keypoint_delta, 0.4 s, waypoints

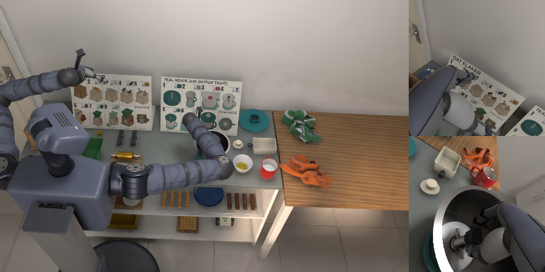R 99 1336 993, 1 100 0, 97 -1 -25, 25, tips 15 26 124, 24 66 126, 6 67 125, -10 43 56, -22 42 51. L -411 1010 1128, 61 66 44, 69 -17 -70, 96, tips 15 12 123, 21 -106 124, 4 -106 125, -13 -107 122, -28 -104 102. Base. Camera 1460, 4 78 63, 100 -5 0

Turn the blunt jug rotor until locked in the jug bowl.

R500500500497500507504500489t500496500i500503500m500503500r500500500l501499501 L500500499 B500500500
